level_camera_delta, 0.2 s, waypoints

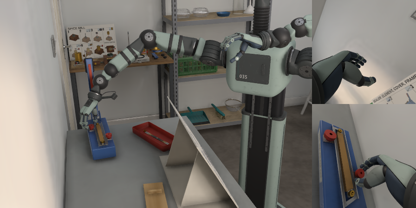R -319 672 1443, 0 100 0, -61 0 -79, 32, tips 12 17 104, 20 62 106, 5 61 105, -8 34 55. L 234 303 1189, -73 64 -24, 61 77 20, 49, tips 12 -8 104, 17 -70 105, 4 -70 105, -11 -71 102. Base. Camera 755, -1 37 93, 100 4 0

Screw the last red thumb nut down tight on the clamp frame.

R501500500500500500501t500499500i500500500m500500500r500500500 L501500500500500500501t500500500i500500500m500500500r500500500 B500500500
